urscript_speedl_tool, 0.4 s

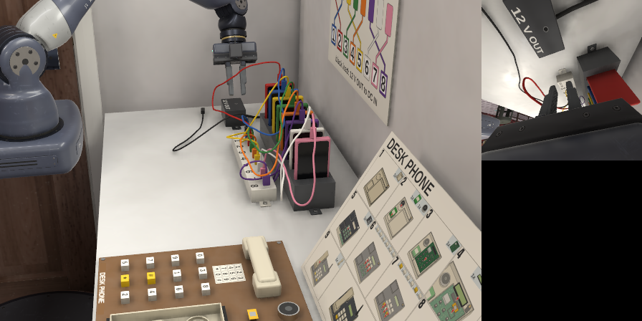R -15 619 1661, 6 87 -49, 99 0 12, 20. Base. Camera 1535, 0 44 90, 100 1 0

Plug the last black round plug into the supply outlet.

speedl(in_tool([0.106, -0.030, -0.075, 0.05, 1.02, 0.17]), a=5)
rq_move(200)
set_base([0.000, 0.000, 0.000])
